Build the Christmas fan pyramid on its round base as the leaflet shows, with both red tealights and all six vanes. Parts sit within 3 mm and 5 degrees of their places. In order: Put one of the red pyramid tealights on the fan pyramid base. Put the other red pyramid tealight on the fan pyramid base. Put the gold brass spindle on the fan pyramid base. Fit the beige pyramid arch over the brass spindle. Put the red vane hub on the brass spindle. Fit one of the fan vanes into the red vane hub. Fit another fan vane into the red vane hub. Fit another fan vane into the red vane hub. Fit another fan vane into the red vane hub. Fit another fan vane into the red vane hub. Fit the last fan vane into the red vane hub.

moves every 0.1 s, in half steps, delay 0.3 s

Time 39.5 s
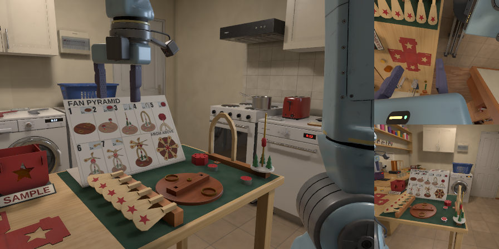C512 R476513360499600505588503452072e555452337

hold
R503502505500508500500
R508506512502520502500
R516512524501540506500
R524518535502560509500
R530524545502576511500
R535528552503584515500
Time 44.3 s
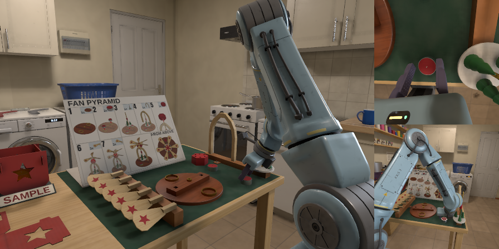C512 R552584447463588529562500578045e541472394

R500500500500500500490
hold
hold
R500500500500500500496
hold
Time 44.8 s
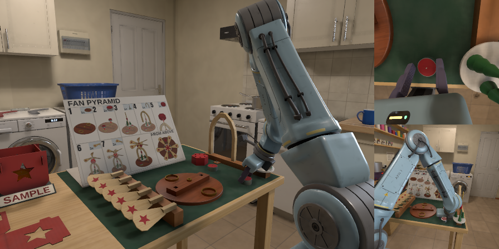C512 R552585447463588529562500578038e540473395

hold
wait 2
R500492500
R498484498500496500500
R486476489500490498500
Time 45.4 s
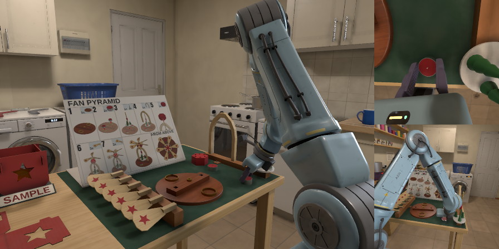C512 R552585447463588529562500578036e540473395

R469474480498484498500
R442472462498480500500
R421476447500476500500
R407482436500476500500
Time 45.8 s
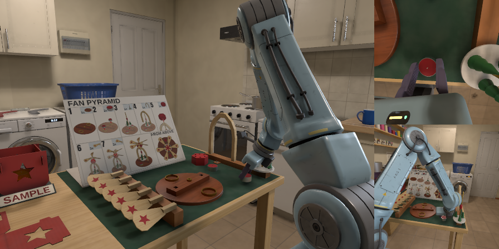C512 R550581445462588527558500581036e541471392

R403488434500478502500
R407494436500478502500
R423502448500482502500
R447510467500486502500
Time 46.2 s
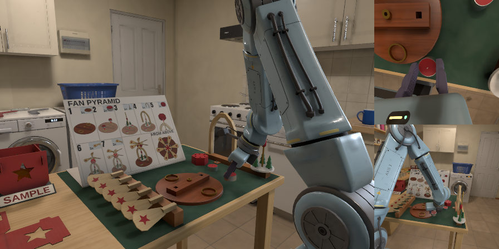C512 R530576432458588520542500591036e537464378

R467514479500492500500
R485510491
hold
R500500500
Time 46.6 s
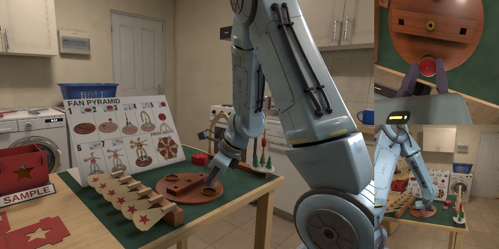C512 R517578424455588515532500595036e533463374

hold
hold
hold
hold
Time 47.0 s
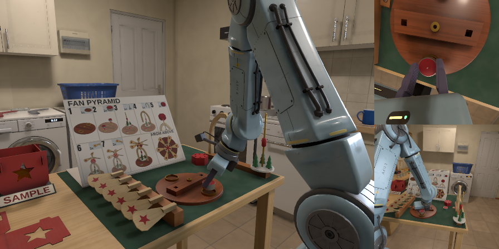C512 R517578423455588515532500595036e533463374

R502508498
R502516498
R502518500
R500518500
R500512498
hold
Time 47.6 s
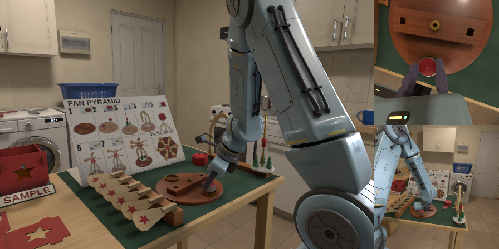C512 R517580423455588515532500595036e532464375

hold
hold
hold
R500500500500500500510
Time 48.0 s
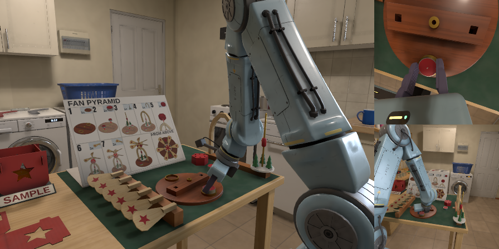C512 R517582423455588515532500595036e531465377

R500500500500500500509
hold
hold
hold
hold
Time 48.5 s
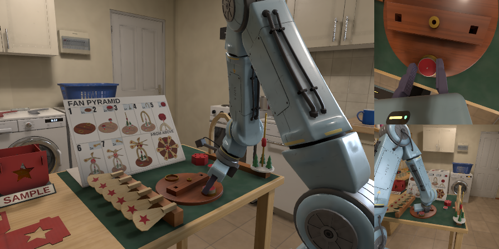C512 R517582423455588515532500595045e531465377

R501490504
R502480509
R502476511500506500500
R502480519500514500500
R507482544502524500500
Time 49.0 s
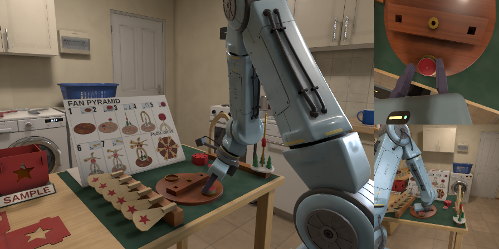C512 R517581423455588515532500595045e531465377

R516482573502532502500
R521486600502534502500
R526490617504534503500
R526492626503532505500
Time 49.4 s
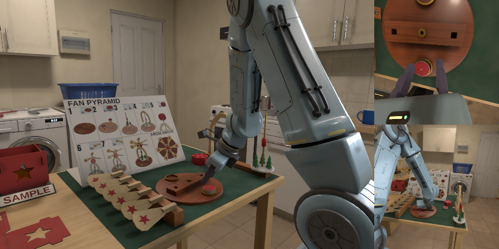C512 R519577431458588521544500590045e532464374

R526492626503530505500
R522498613503524505500
R519502598505520503500
R515508570504514503500
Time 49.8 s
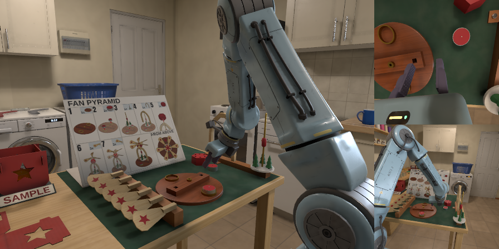C512 R524574456462587532565500576045e529469384

R508512542502508502500
R502508519
R501504506
R500500500
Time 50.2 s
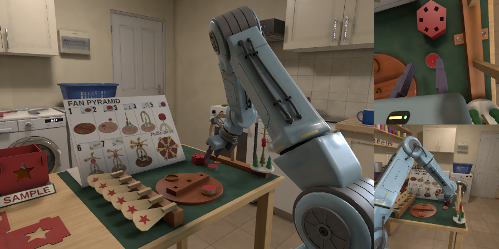C512 R528575474465585539574500567045e526478394

hold
hold
R500510500
R500520500
R500530500
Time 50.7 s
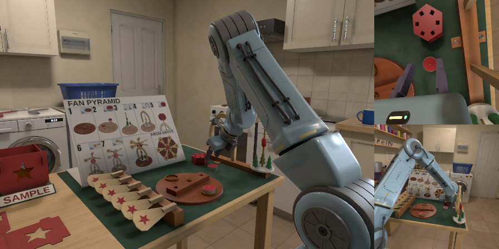C512 R528576475465585539575500566045e526479396

R500534498e489518514
R500530498
R498522498
R500512498
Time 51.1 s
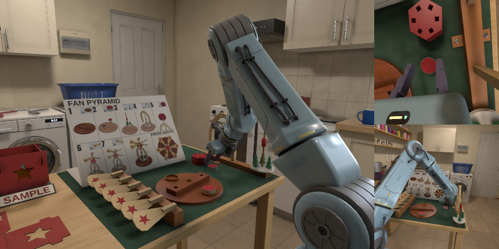C512 R528581475465585539575500566045e526481398

hold
hold
R500500500500500500490
hold
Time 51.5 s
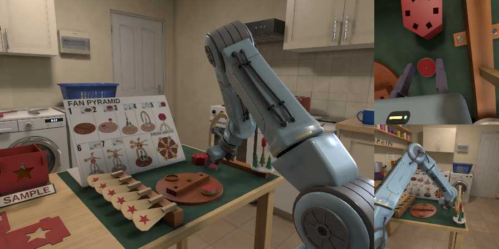C512 R528585475465585539575500567045e524484401

hold
R500500500500500500496
hold
hold
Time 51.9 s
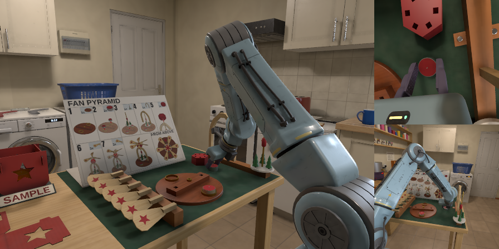C512 R528585475465585539575500567037e524484401

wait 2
R500492500
R496482497500496500500
R480474488500490500500
R458470475500484498500
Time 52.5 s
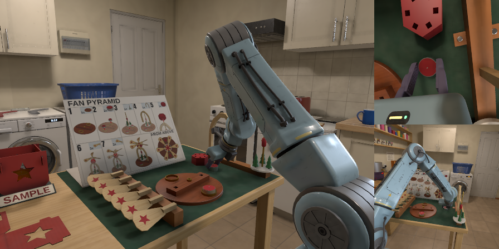C512 R528585475465585539575500567036e524484401

R429468457500480498500
R410472441498480500500
R398480431498478500500
R396488426500478502500
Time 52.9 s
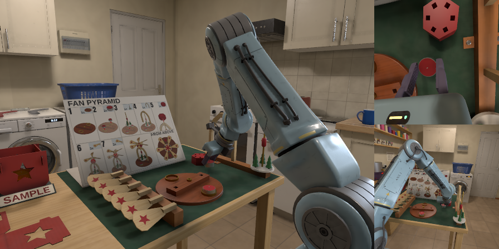C512 R522579471462585536568500573036e524481397

R403496425500478502500
R417504435500480502500
R442512454500486500500
R465516473500492500500
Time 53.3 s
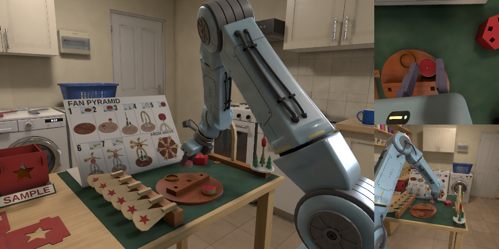C512 R500575456456585529556500583036e519474385

R486512489500496500500
hold
hold
R500500500
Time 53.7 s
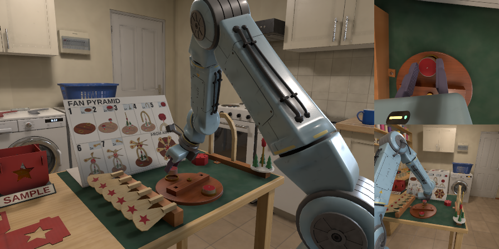C512 R489578447454585525548500588036e516473380

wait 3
R502506502
R504510503
R504514503
R502514500
R500514500
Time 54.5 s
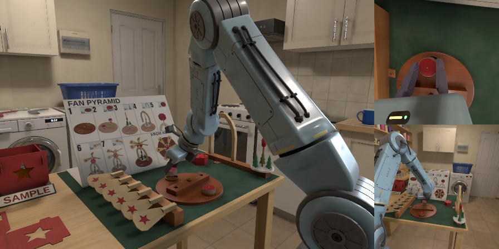C512 R489578447454585525548500588036e515474380

R500512500
R500508500
hold
R500500500
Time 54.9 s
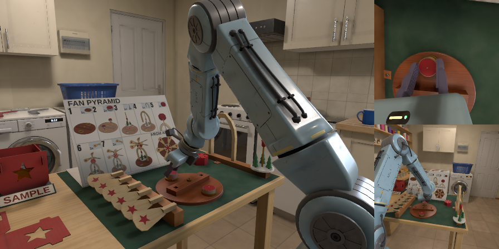C512 R489581448453585525548500588036e514476382

hold
hold
R500500500500500500510
R500500500500500500509
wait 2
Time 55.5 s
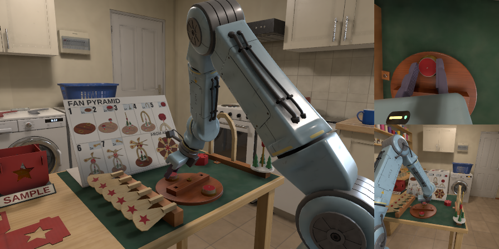C512 R489582448453585525548500588036e514476382

hold
hold
R502488502
R505478507
R509470506500504500500
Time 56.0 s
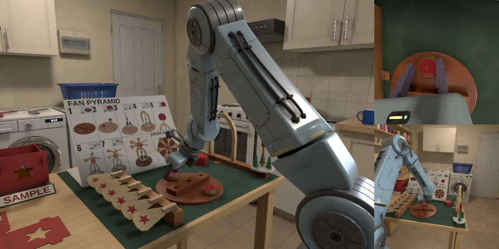C512 R489582448453585525548500588045e514476382

R517466505498508498500
R539450510498512498500
R562434515498518498500
R584422519499524496500
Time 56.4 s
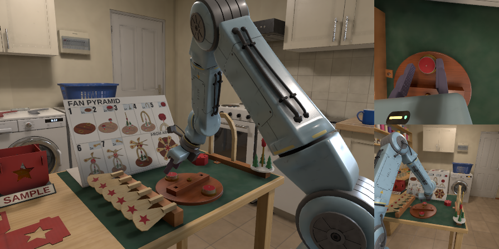C512 R491577449454585526549500587045e516474381

R592420520497526495500
R598420522499528496500
R602420522498532498480
R602422520500532498500
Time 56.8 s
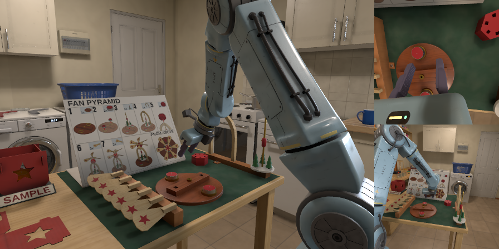C512 R505563452461587531561500579045e523467374

R606424521500534498500
R607428517500536498500
R609430518502536500500e520490484
R611434516504536501500e518492489
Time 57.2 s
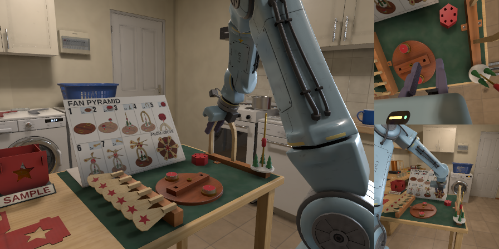C512 R527545456470587539578499562026e532461367

R611442514504536503500
R608456511505534503500
R596476507505530503500
R568496505504520503500
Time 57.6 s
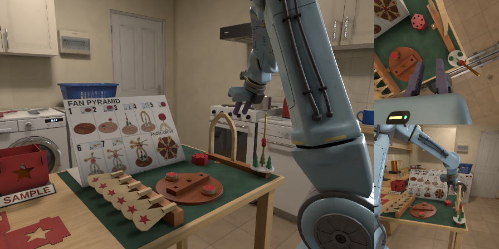C512 R554529460483586547593499536025e538458363

R540512504502510500500
R516514501
hold
hold
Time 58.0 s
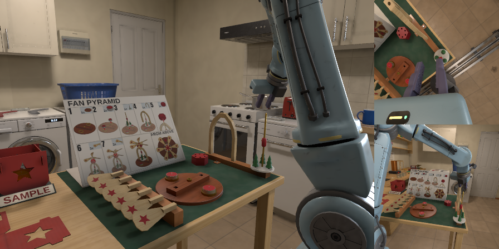C512 R569527461489585552598500521025e541458364

hold
hold
R500516500
R498532498
R496538497
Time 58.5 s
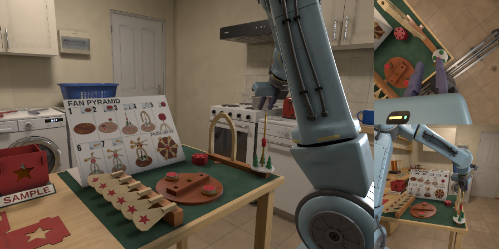C512 R570528461489585552598500520025e541458365

R495536497
R494534499
R494530499
R496518499
